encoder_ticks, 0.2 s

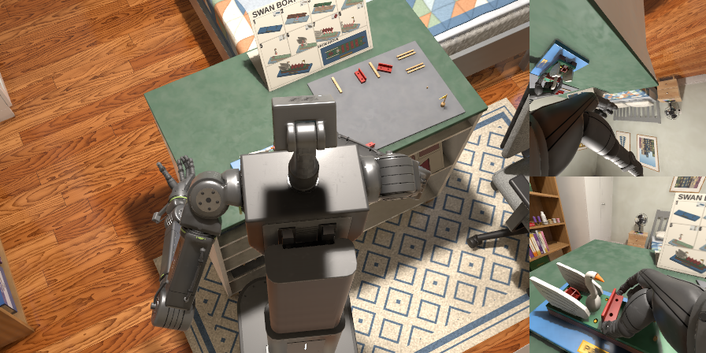R joints 20 26 -58 85 45 -28 32, 432 17 66, -19 54 -82, 94 34 0, 30, tips 12 10 105, 12 68 105, 6 38 53, -9 36 47, -18 35 43. L joints -52 22 11 125 -101 -5 -14, 340 347 232, 88 38 28, -46 52 72, 81, tips 13 10 103, 18 -89 104, 3 -90 105, -11 -90 102, -24 -88 86. Torso joints 915. Base. Camera -546 105 1866, 45 -2 -90, -9 -100 -3
2276,2338,1384,3020,2557,1727,2412,30,12,10,105,12,68,105,6,38,53,-9,36,47,-18,35,43,1462,2299,2171,3476,895,1995,1886,81,13,10,103,18,-89,104,3,-90,105,-11,-90,102,-24,-88,86,915,0,0,2048

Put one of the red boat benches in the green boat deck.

2281,2338,1377,3012,2565,1735,2401,15,12,23,103,14,55,104,6,38,53,-9,36,47,-18,35,43,1462,2299,2171,3476,895,1995,1886,81,13,10,103,18,-89,104,3,-89,105,-11,-90,102,-24,-88,86,915,0,0,2048
